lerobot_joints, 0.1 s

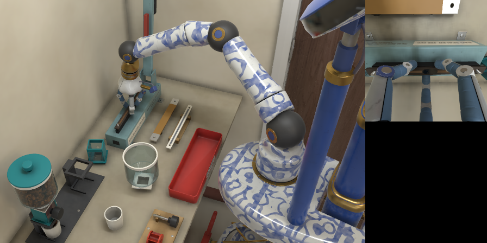R joints 28 58 48 74 -44 62 -48, 649 -16 875, 8 3 -100, 33 94 5, 33, tips 0 -29 147, 26 13 147, -13 8 149. Torso joints 515. Base. Camera -165 931 2022, 37 -60 -71, -85 -52 -1
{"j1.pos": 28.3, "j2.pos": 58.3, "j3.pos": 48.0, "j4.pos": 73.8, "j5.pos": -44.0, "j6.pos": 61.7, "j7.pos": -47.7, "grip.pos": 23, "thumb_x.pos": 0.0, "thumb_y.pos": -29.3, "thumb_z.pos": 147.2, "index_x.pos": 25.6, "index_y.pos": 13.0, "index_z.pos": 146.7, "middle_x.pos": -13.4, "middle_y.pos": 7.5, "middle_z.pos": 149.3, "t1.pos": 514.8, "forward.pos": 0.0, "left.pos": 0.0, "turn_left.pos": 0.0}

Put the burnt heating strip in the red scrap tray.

{"j1.pos": 28.2, "j2.pos": 58.0, "j3.pos": 48.1, "j4.pos": 73.4, "j5.pos": -43.7, "j6.pos": 62.3, "j7.pos": -47.9, "grip.pos": 13, "thumb_x.pos": 0.0, "thumb_y.pos": -28.4, "thumb_z.pos": 147.3, "index_x.pos": 24.3, "index_y.pos": 14.6, "index_z.pos": 146.9, "middle_x.pos": -7.0, "middle_y.pos": 3.8, "middle_z.pos": 146.5, "t1.pos": 514.9, "forward.pos": -0.1, "left.pos": 0.1, "turn_left.pos": 0.0}
